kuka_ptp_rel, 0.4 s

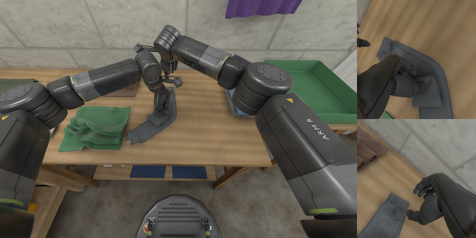R joints 97 -3 -85 48 -122 68 -128, 690 56 882, 0 0 -100, 100 6 0, 41, tips 15 19 125, 21 75 125, 4 74 125, -13 74 121, -27 77 109. L joints 90 26 -84 87 76 -82 36, 523 76 815, -38 17 -91, -82 38 42, 0, tips 15 -42 124, 21 -57 127, 4 -56 125, -13 -57 123, -29 -58 110. Torso joints 198. Base. Head 0 46. Camera 144 1 1272, 59 0 -81, 0 -100 0

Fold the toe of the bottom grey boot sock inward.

R: GRIP(40.6)
L: PTP_REL {A1 -0.02, A2 -0.60, A3 0.05, A4 -1.20, A5 0.01, A6 0.11, A7 -0.60}
L: GRIP(37.3)
L: SET_thumb({thumb_x 0.1, thumb_y 10.8, thumb_z -0.1})
L: SET_index({index_x 0.0, index_y -6.5, index_z -0.1})
L: SET_middle({middle_x 0.1, middle_y -9.2, middle_z -0.4})
L: SET_ring({ring_x 1.1, ring_y -2.4, ring_z -2.5})
L: SET_little({little_x 0.6, little_y -4.2, little_z -0.8})
